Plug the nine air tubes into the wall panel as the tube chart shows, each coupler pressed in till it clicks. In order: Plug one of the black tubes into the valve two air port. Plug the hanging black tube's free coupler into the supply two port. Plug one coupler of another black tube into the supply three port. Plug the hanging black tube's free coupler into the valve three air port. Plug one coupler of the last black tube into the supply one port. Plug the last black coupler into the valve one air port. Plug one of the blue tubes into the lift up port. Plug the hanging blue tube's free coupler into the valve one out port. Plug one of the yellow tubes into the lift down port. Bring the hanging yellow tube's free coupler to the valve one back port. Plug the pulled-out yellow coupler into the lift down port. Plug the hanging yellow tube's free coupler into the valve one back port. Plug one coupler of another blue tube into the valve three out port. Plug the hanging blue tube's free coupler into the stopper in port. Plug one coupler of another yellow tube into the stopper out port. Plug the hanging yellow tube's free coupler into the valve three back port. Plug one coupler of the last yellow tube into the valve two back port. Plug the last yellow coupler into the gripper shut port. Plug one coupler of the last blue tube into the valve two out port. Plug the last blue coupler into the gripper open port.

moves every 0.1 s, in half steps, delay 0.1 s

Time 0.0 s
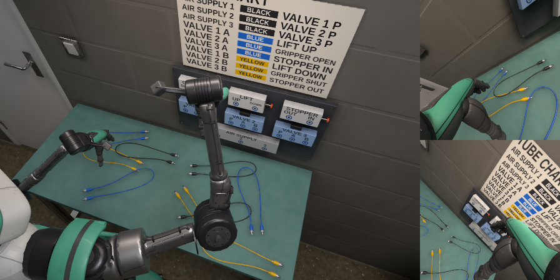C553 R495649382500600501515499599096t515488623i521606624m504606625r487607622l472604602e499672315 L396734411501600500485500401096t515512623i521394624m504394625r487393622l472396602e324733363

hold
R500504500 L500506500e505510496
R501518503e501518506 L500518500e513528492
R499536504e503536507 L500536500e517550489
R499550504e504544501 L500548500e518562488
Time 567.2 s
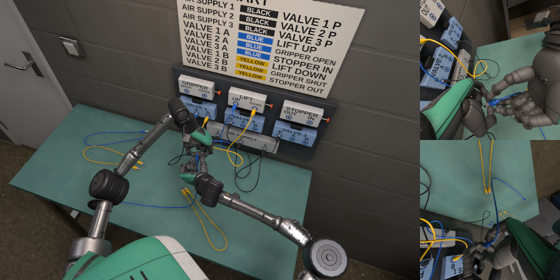C553 R486715391500508600441581493019t515529624i523563625m506564625r490540566l478540559e567692300 L484720394472595484406470485001t517466606i519443607m506455563r490457555l478458550e416708358

Rt500503500i500495500m500495500
Rt500503500i500499500m500495500
Rt500503501m500494500
Rt499503500m500493499
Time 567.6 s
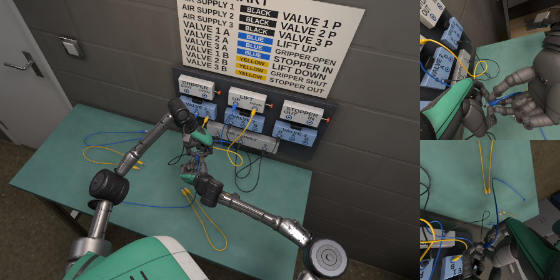C553 R485715390500508600441581493013t516533624i524560626m506561626r490540566l478540559e567692300 L485720394472595484406470485001t517465606i519443607m506455563r490457555l478458550e417708358

Rt499504500m500492499
Rt500505500m500491499
R502498501t500505500m500491498
Rt500499500m499489498
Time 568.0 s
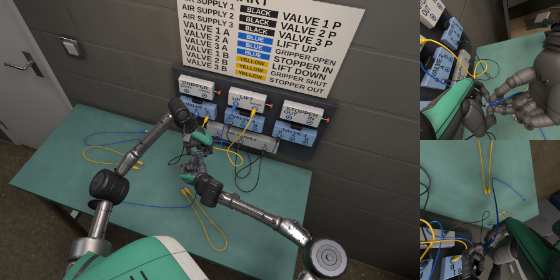C553 R485716390499508600441581493008t515536625i524560626m507559628r490540566l478540559e567692300 L485720394472595484406470485001t516465605i519443607m506455563r490457555l478458550e417708358

Rm499488497
Rt500505498i500498499m499492496
Rt501513497i499495499m499490494r500500498l501500499
Rt502519494i499492497m499488492r500500497l501500497
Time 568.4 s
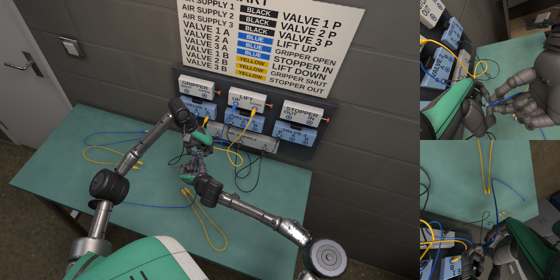C553 R485716390499508600442581493007t515536625i524559625m507557629r490540566l478540559e567692300 L485720394472595484406470485001t516465605i519443607m506455563r490457555l478458550e417708358

Rt502519493i499492497m498486492r500500497
Rt502518493r500500497l500500497
Rr500500497
Rm500485493r500500497l500500498 Lt503493497i501509494
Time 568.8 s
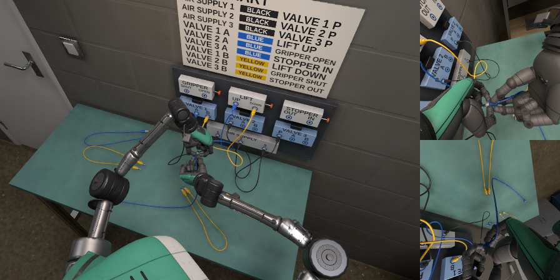C553 R485716390500508600442581493004t513540624i524559625m505558628r490540562l479540556e567692300 L485720394472595484406470485001t516465606i519443607m506455563r490457555l478458550e417708358

Rr500500497l501501498 Lt503494498i501508495
Rr500500497l501501498 Lt501497499i501503498
Rl500501498 Lt500501500i501500500
Rr500501498l500500498 Li500499500
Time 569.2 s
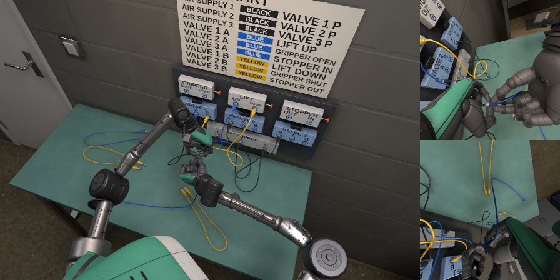C553 R485716390499508600442581493004t514540624i524559625m507558628r491540559l479541553e567692300 L485720394472595484406470486001t516465605i519442608m506455563r490457555l478458550e417708358

Rl500501498 Lt500503501i500499500
Lt500503501i500498499
Rr499501499l500501499 Lt501506502i500496500m500500501
Lt501509502i499492500m500501505r500501502l500501503
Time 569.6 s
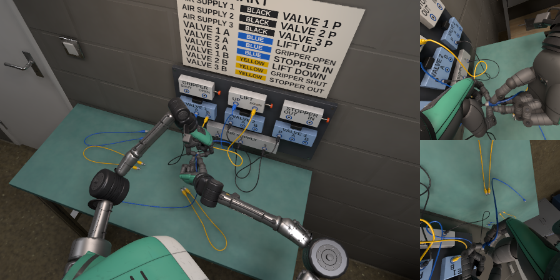C553 R485716390499508600442581493003t514540624i525559625m507558628r491541557l479542551e567692300 L485720394472595484406470485004t516466604i519440607m506455563r490457555l478458550e417708358

Lt502510503i499494500m500502507r500502506l501503504
Rr500502499 Lt502509503i499497500m500501508r500502504l500501505
Li499500500m500500506r500502506l500501503
L498502499t502505502r500501505l500500502
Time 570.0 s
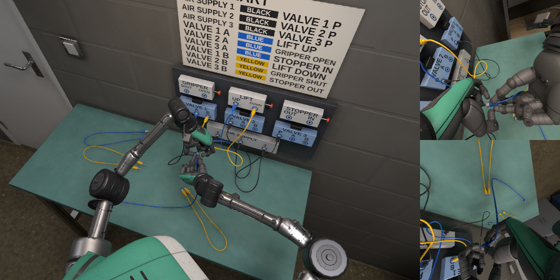C553 R485716390499508600442581493003t514540624i525559625m507557628r490542556l478542551e567692300 L485720395472595484406470485015t517475606i518433608m506457571r490459560l478460555e417708358

Rt502515495i498493498m498488494 L499498504t501500501m500500502r500501505l501500502
Rt501512496i498494498m499490495 L504484519t500496499r500500502
L506472535t499495499r500500501l500500502
L477470542l500500502
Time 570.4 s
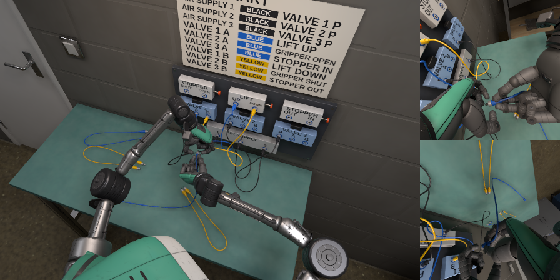C553 R486715391500508600441581494001t516540624i524560625m506551625r490543556l478542551e567692300 L485718397472595483406470485015t518475607i517433608m506457574r490460565l479460557e418707358

L436480544
R498500499 L413498527501490496500
L413518501501476491500
L416532483500468488500l500501501e382558490
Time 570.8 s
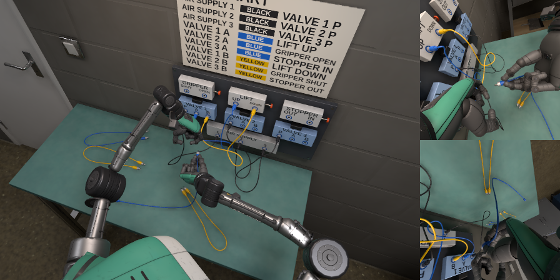C553 R486715391500508600441581493001t517540624i524560625m506550625r490543556l478542551e567692300 L475715404474595483406471483013t517473606i517433608m506457574r490460566l478460559e415704358

L415534476499466487500
L415534476499466487500
L414534478499464487500
L412534478499464487500
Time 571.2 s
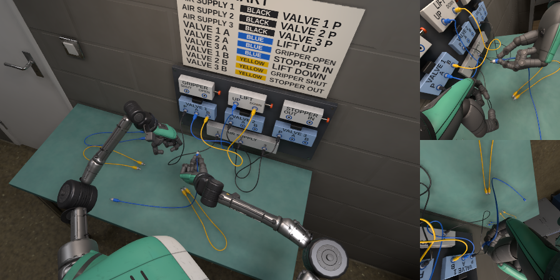C553 R486715391500508600441581493001t517540624i524560625m506550625r490543556l478542551e567692300 L455723400489597478412481457012t517473606i517433608m506457574r490460566l478461560e390716354

L410534477499466487500
L413534476500466486500
L413536476498464484500
L412536478497464486500
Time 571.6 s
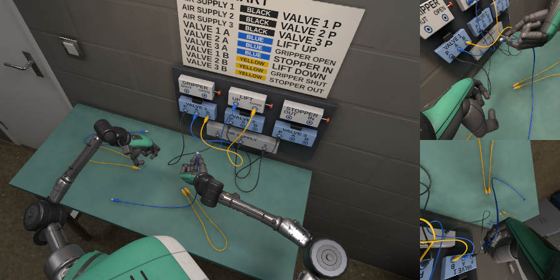C553 R486715391500508600441581493001t517540624i524560625m506550625r490543556l478542551e567692300 L436731395506597477424490435012t517473606i517433608m506457574r490460566l478461560e366721339

L413534476499466487500
L414532475500466488500
L414532475499466487500e456368381
L411534475499466487500e479398393
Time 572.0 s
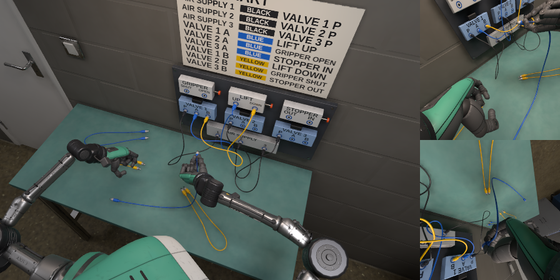C553 R485715391500508600441581493001t517540624i524560625m506550625r490543556l478542551e567692300 L419739390520596480443495418012t517473606i517433608m506457574r490460566l478461560e347704315

L409536479500464486500e492428406
L413542479500464486500
L420550479499464487500
L438546481499472490500
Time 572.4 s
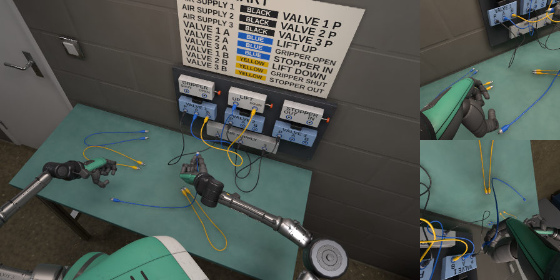C553 R486715391500508600441581493000t517540624i524560625m506550625r490543556l478542551e567692300 L401748386535593486466499406012t517473606i517433608m506457574r490460566l478461560e345687295

L456534488500480493500
L474520492499488497500
L487512494500494500500
L497506498500498500500
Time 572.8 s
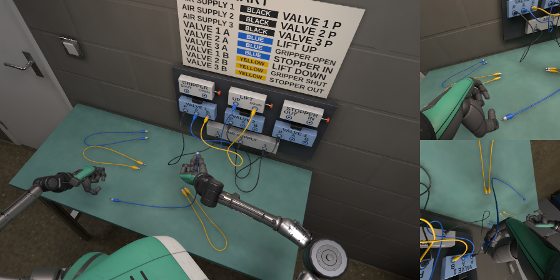C553 R486715391500508600441581493000t517540624i524560625m506550625r490543556l478542551e567692300 L393754384541591491478500402012t517473606i517433608m506457574r490460566l478461560e345685288

hold
L500498500
hold
hold
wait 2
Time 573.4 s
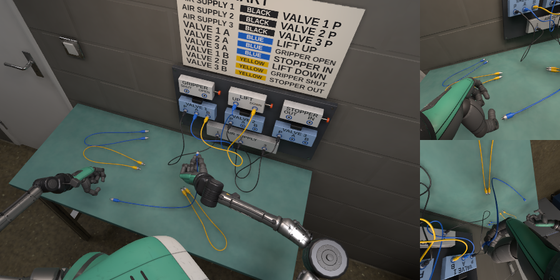C553 R486715391500508600441581493000t517540624i524560625m506550625r490543556l478542551e567692300 L393754383541591492479500402012t517473606i517433608m506457574r490460566l478461560e345685287

L509522494500502500500
L519546489500504500500
L526560486500506500500
L527562484500508500500
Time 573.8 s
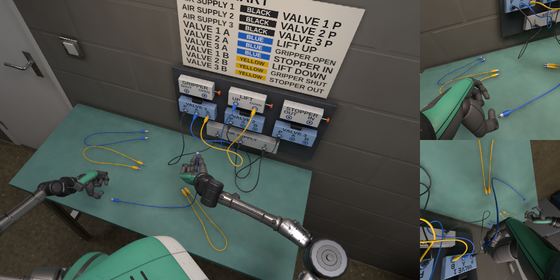C553 R486715390500508600441581493000t517540624i524560625m506550625r490543556l478542551e567692300 L395761382541591491477501403012t517473606i517433608m506457574r490460566l478461560e344686288

L526560481500508500500
L521552485
L513540492500502500500
L505530496
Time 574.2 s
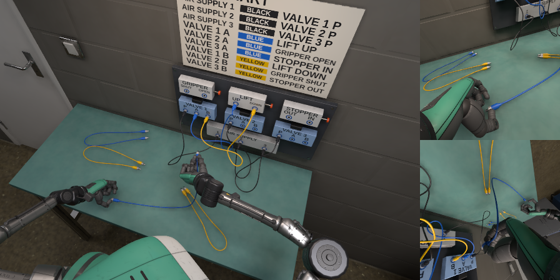C553 R486715391500508600441581493000t517540624i524560625m506550625r490543556l478542551e567692300 L400773379541591489473500404012t517473606i517433608m506457574r490460566l478461560e344689293

L501522498
L498518499
L500510500
hold
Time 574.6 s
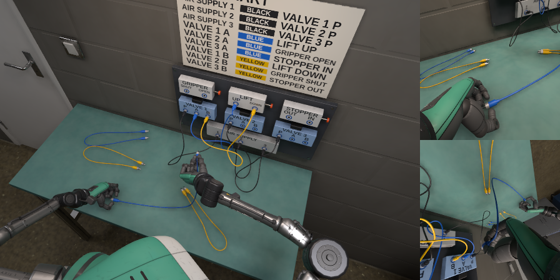C553 R486715390500508600441581494000t517540624i524560625m506550625r490543556l478542551e567692300 L400777379541591489473501404012t518473606i517434607m506457574r490460566l478461560e343691295

Lt499500501
hold
Lt499498501i500502501
Lt499495501i500504501
Li500505500
Li500505500
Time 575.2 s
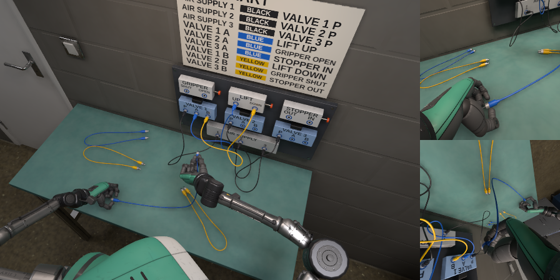C553 R486715390500508600441581494000t517540624i524560625m506550625r490543556l478542551e567692300 L401777379541591489473501404009t518470606i518436608m506457574r490460566l478461560e343691295

Li500505500
L500504500i500505500
L500502500t499498500i500505500
Lt499497500i500505500
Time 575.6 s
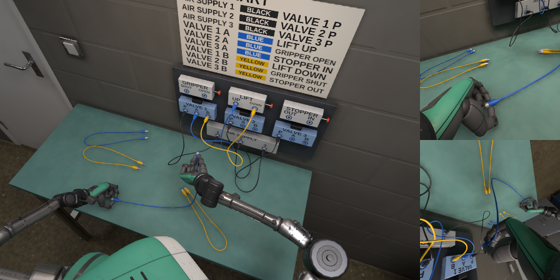C553 R486715390500508600441581494000t517540624i524560625m506550625r490543556l478542551e567692300 L401777379541591489473500404003t518468606i518441608m506457574r490460566l478461560e343691295

Lt499499499i500501499
Lt500496498i501504498m500500498r500500498l501499498
Lt500493496i501507495m500500497r500500497
R504498498500502500500 Lt501492497m500500497l501499497
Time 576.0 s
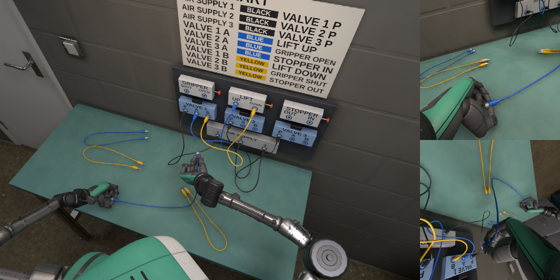C553 R486715390500508600441581494000t517540624i524560625m506550625r490543556l478542551e567692300 L401777379541591489473500404002t518466606i519443607m506457573r490460565l479461559e343691295

R525492490500506500500 L501498498t501491497i502509496m500500497r500500497
R550486482503512499500 L501490498m500500497r500500497l500500498
R571480475504518501500 L501476498t500493497i501507497m500500497r500500497l500500498
R583476471504520501500 L500462500t500496498i500504498m500500497r500500497l500500498
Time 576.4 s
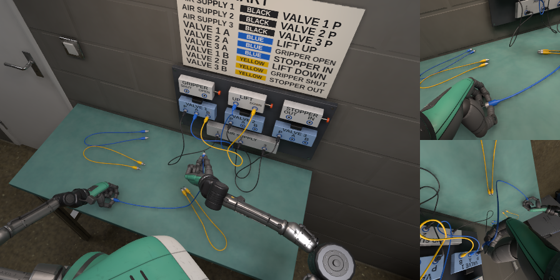C553 R493713388506507600441581498000t517540624i524560625m506550625r490543556l478542551e570692297 L401776378541591489473500404001t518466606i519444608m506456569r490460561l479460556e343691294

R587474469506520499500 L500442500t500497498i500503498m500500497l500499498
R587476469506522499500t499514495i498492498m499495497e538494441 L503426502500502500500m500500497r500499498l500499498
R587476469503522499500t500516494i498491497m499494497 L522428507496514502500t501496498i501504498l500499498
R586474470503522499500i498490497 L543436514492526505500i501506498m500499498r500499498l500499498
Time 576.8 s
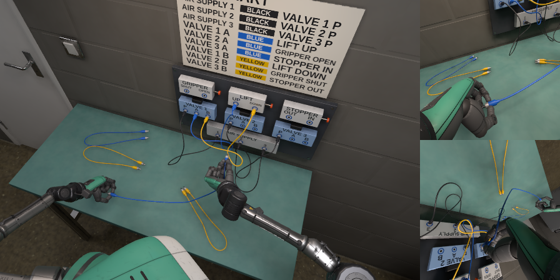C553 R512708381521503598442581510000t517540624i524561626m506549624r490543556l478542551e579691285 L401763379540591488471500404001t518466606i518443608m506456565r490459558l478459553e344687290

R580480476503520499500t500516494 L557440518491532503500i501505498m500499498l500499498
R568482480504518501500 L561438520491532503500t500497498i500504498r499499499
R542488487503510499500 L562436519491534503500t501496498i501505497
R515494495501504498500t500514495i498490497 L562436519490534505500t501497499i501504498r499498499
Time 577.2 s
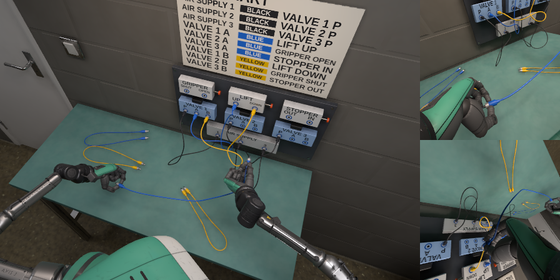C553 R529704375534500594444580520000t516542624i524561626m506548624r490543556l478542551e585692273 L413749382533591474450493414001t518466606i518443608m506455563r490458557l478458551e344692299

Rt500510496i498492497m500498499 L562436519490534505500
L562438519489534502500t500497498r500499500
Rm500497499 L563438517489534502500t500495498i501505498
Ri498491498 L566436517490534505500t500494497i501506497
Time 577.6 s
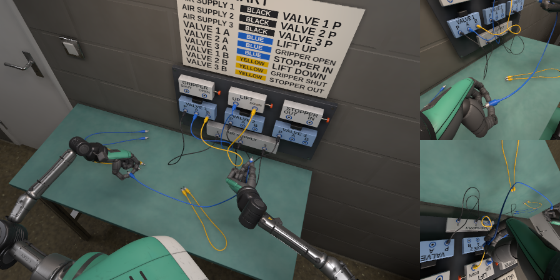C553 R529703375534500594445581520000t516541624i524561626m506548624r490543556l478542551e586692272 L424737385523589462432486428002t519466606i519443608m506455563r490457556l478458551e349708319

L567436515491536506500
L567436515491536506500t501493496i501507496
L564438515490536505500t501492496i501508496r500500499
L564436515490534505500i501507496e602462571
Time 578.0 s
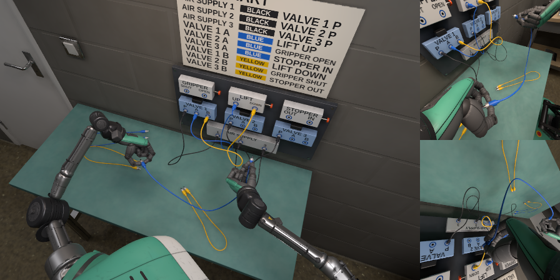C553 R529703375535500594445581520000t516541624i524561626m506547624r490543556l478542551e586692272 L438722388506587450415478451001t518466606i519444608m506455563r490457556l478458551e369719342

L565436514490534505500t500494497i501506497e593436556
L563436513492534505500t500493497i501507496e590420542
L558442514492532505500t501492496e590420527
L550448511493528503500i502508495e583416516
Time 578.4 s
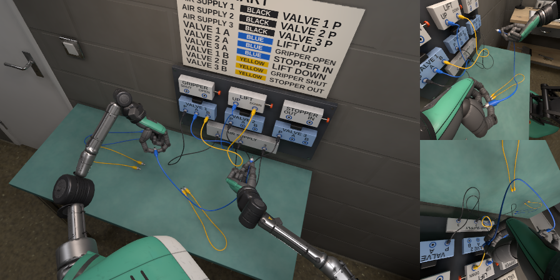C553 R529703375535500594445581520000t516541624i524561626m506547624r490543556l478542551e586692272 L451708391490583445407472476001t518466606i519444608m506455563r490457556l478458551e390707354

L529470507e547448505
L508488503500504500500
Lt501493497i501507496
Lt500496498i500504497
